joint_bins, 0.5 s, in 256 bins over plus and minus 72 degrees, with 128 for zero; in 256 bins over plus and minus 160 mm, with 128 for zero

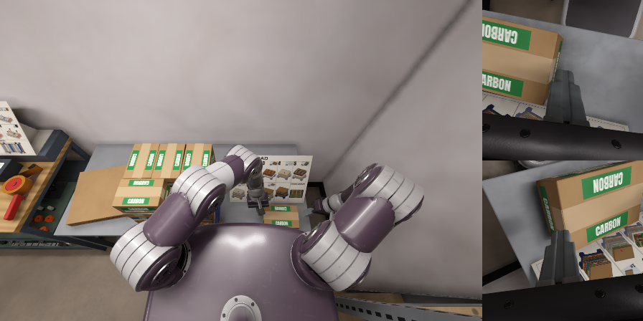R joints 46 66 57 49 38 34 -80, 298 -324 137, 2 47 -88, 2 88 47, 0. L joints -39 77 27 64 43 25 -3, 303 -93 141, -27 -15 -95, -1 99 -15, 0. Torso joints 926. Base. Head 0 58. Camera 11 -4 1087, 53 0 -85, 0 -100 0

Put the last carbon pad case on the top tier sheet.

128 135 125 124 127 128 128 0 128 134 126 123 127 128 129 0 128 128 128 128 128 128
